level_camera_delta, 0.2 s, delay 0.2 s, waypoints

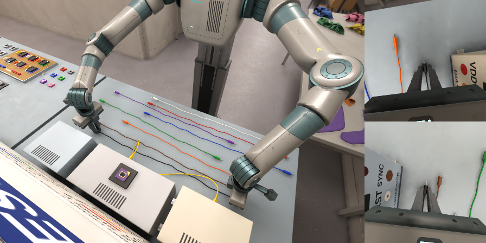R -445 715 504, -15 98 8, 45 -1 89, 13. L 228 714 163, 16 98 -7, -45 1 -90, 20. Base. Camera 729, 1 78 62, 100 -1 0

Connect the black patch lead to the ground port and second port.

R501497499500499499488 L499498500499501500480 B500500500
